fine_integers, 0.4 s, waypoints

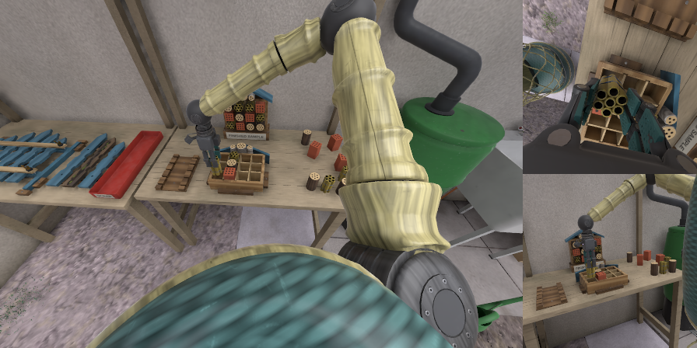R 722 -88 179, -1 -1 -100, 87 -50 0, 46. Head -26 49. Camera 120 -35 737, 58 -28 -76, -44 -90 0
72208,-8780,17850,27186,15712,-154,4611,-4547,8631

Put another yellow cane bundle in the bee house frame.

72242,-8757,17024,27202,15639,-90,4071,-4531,8631
